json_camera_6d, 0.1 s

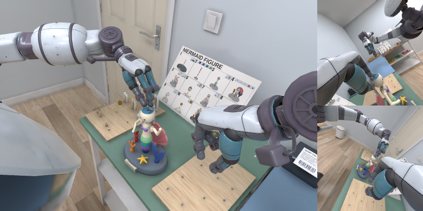R 107 115 421, -7 79 60, -52 -55 66, 7, tips 21 39 153, 24 78 155, 9 54 93. L -38 -13 626, 32 93 19, -60 5 80, 6, tips 21 -38 153, 24 -77 154, 9 -54 93. Camera 609, 8 -79 -60
{"right": {"position": [0.107, 0.115, 0.421], "rotation": [-0.850, 0.266, -0.455, -0.522, -0.545, 0.656], "gripper": 0.007, "thumb": [0.021, 0.039, 0.153], "index": [0.024, 0.078, 0.155], "middle": [0.009, 0.054, 0.093]}, "left": {"position": [-0.038, -0.013, 0.626], "rotation": [-0.737, 0.367, -0.568, -0.596, 0.045, 0.802], "gripper": 0.006, "thumb": [0.021, -0.038, 0.153], "index": [0.024, -0.077, 0.154], "middle": [0.009, -0.054, 0.093]}}

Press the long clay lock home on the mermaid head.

{"right": {"position": [0.107, 0.114, 0.422], "rotation": [-0.850, 0.266, -0.455, -0.522, -0.545, 0.656], "gripper": 0.006, "thumb": [0.022, 0.039, 0.153], "index": [0.024, 0.078, 0.155], "middle": [0.009, 0.054, 0.092]}, "left": {"position": [-0.038, -0.008, 0.628], "rotation": [-0.739, 0.362, -0.568, -0.598, 0.036, 0.801], "gripper": 0.003, "thumb": [0.021, -0.038, 0.153], "index": [0.024, -0.071, 0.153], "middle": [0.009, -0.054, 0.093]}}
